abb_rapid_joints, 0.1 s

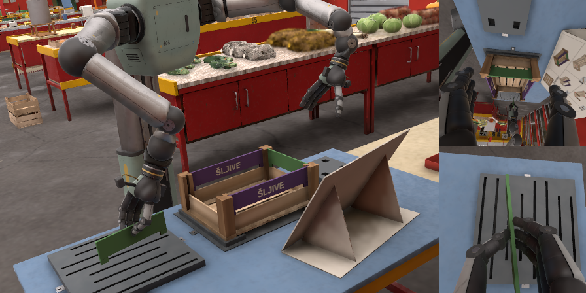R joints 85 60 -125 92 -77 -21 -40, 386 -550 105, -19 -46 -87, -96 25 8, 0, tips 0 -11 144, 23 8 146, 0 7 146, -23 6 146. L joints 95 34 -113 69 -63 41 -70, 601 175 252, -19 -48 -86, 94 -35 -1, 126, tips 0 76 145, 23 -74 147, 0 -74 147, -23 -74 147. Torso joints 915. Base. Camera 1294 -1302 722, -58 74 -34, 81 58 -10
T_ROB_R: MoveAbsJ [85.5,60.4,-125.0,92.5,-76.6,-20.7,-39.6], vmax, fine, tool0;
T_ROB_R: g_MoveTo 0.0;
T_ROB_R: Set_thumb [0.0,-11.0,144.3];
T_ROB_R: Set_index [23.0,7.8,146.1];
T_ROB_R: Set_middle [0.0,6.6,146.4];
T_ROB_R: Set_ring [-23.0,5.8,145.6];
T_ROB_L: MoveAbsJ [95.0,33.6,-112.5,68.6,-62.9,40.5,-69.8], vmax, fine, tool0;
T_ROB_L: g_MoveTo 126.1;
T_ROB_L: Set_thumb [0.0,75.6,145.1];
T_ROB_L: Set_index [23.0,-73.8,146.8];
T_ROB_L: Set_middle [0.0,-74.4,146.8];
T_ROB_L: Set_ring [-23.0,-74.2,146.8];
Set_torso [914.7];
Set_base [0.0,0.0,0.0];

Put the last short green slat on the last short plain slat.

T_ROB_R: MoveAbsJ [87.9,60.1,-125.0,101.0,-80.1,-25.1,-39.9], vmax, fine, tool0;
T_ROB_R: Set_thumb [0.0,14.4,130.0];
T_ROB_R: Set_index [23.0,-6.7,139.2];
T_ROB_R: Set_middle [0.0,-7.0,140.0];
T_ROB_R: Set_ring [-23.0,-5.5,140.5];
T_ROB_L: MoveAbsJ [95.0,33.5,-112.5,68.5,-62.9,40.5,-69.8], vmax, fine, tool0;
T_ROB_L: Set_thumb [0.0,75.4,145.2];
T_ROB_L: Set_middle [0.0,-74.3,146.8];
T_ROB_L: Set_ring [-23.0,-74.1,146.9];
Set_base [0.0,0.1,0.0];
